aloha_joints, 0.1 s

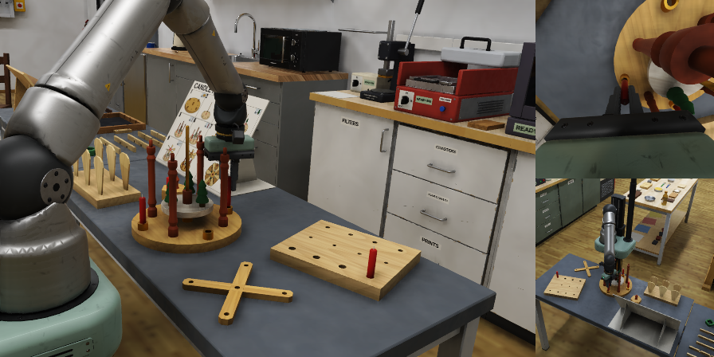R joints -28 42 2 90 -1 47 135, 540 285 93, 1 1 -100, -97 26 0, 13. Torso joints 501. Base. Camera -87 -685 494, 58 75 -31, 80 -60 5
[-0.496, 0.729, 0.028, 1.578, -0.015, 0.824, 2.363, 0.12, 0.501, 0.000, 0.000, 0.000]

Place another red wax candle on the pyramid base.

[-0.499, 0.739, 0.025, 1.577, -0.017, 0.823, 2.364, 0.00, 0.501, 0.000, 0.000, 0.000]
